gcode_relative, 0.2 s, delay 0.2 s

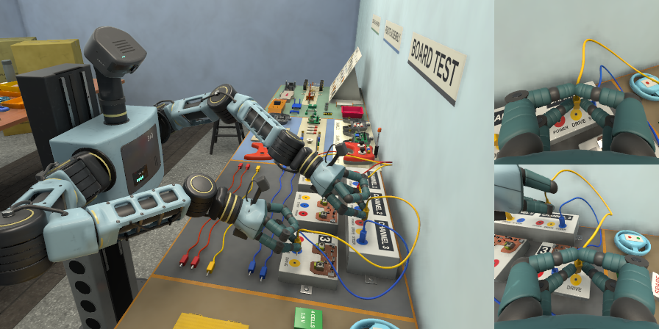R 577 -225 103, 91 14 -40, 17 -99 4, 0, tips 19 -4 109, 19 8 109, -19 15 132, -19 -8 127. L 716 -128 132, 85 -31 -42, -35 -94 -2, 0, tips 19 4 109, 19 -8 109, -19 -11 128, -19 12 130. Base. Camera 612 -814 539, -21 88 -43, 97 22 -1

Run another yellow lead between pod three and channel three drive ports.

T1 G91 G1 X0.2 Y0.7 Z-6.5 A-0.4 B0.1 C-0.2 S0.0
T2 G91 G1 X0.8 Y0.3 Z-5.7 A-0.5 B0.1 C0.2 S0.1
